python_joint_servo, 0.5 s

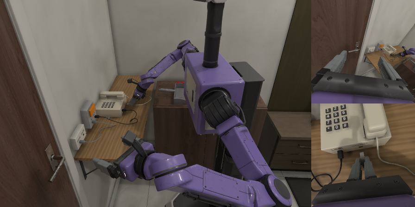R joints 112 98 39 130 21 58 46, 434 -388 41, 54 -8 -84, -15 -99 0, 14. L joints 142 120 69 115 105 79 -61, 431 420 391, 70 -66 -28, -68 -74 4, 94. Torso joints 815. Base. Camera 324 887 839, -3 -84 -54, -100 6 -4
right.servo_j([1.955, 1.717, 0.674, 2.267, 0.370, 1.015, 0.801])
right.gripper.move(0.014)
left.servo_j([2.486, 2.087, 1.206, 2.010, 1.835, 1.375, -1.068])
left.gripper.move(0.094)
torso.move(0.815)
base.move(0.000, 0.000, 0.000)

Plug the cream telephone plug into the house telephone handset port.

right.servo_j([1.973, 1.637, 0.664, 2.207, 0.406, 0.980, 0.846])
right.gripper.move(0.000)
